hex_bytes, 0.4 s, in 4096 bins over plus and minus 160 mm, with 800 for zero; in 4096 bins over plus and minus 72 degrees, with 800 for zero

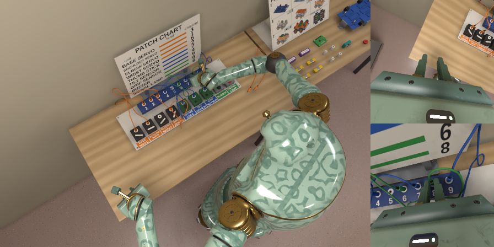R 58 1357 781, -36 75 55, 83 0 55, 11. L -201 1163 155, -36 87 35, 70 0 72, 26. Base. Camera 1412, 1 93 36, 100 -1 0

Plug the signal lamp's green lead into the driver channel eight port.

8017FD7FC800800800B54800800800800800800C3A800800800
